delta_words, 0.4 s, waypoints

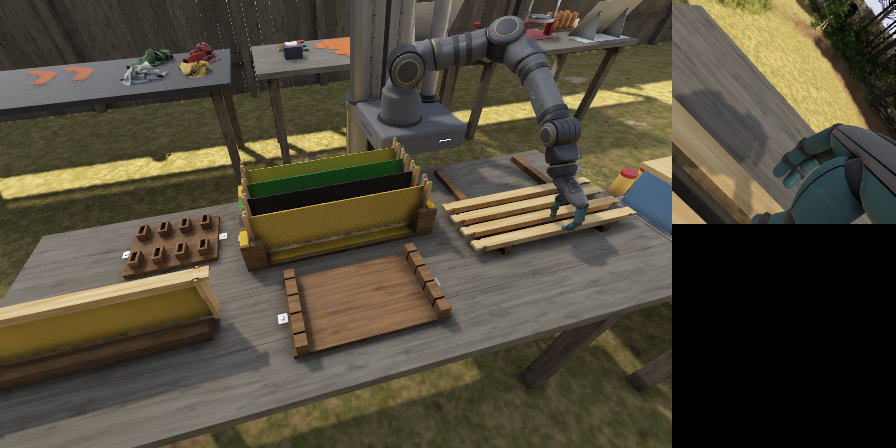R 559 548 576, 0 100 0, 25 0 -97, 34, tips 13 16 105, 18 63 105, 4 63 105. Base. Camera 613, -2 69 72, 100 3 0

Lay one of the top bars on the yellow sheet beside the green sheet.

R down 24t500500500i500500500m500500500
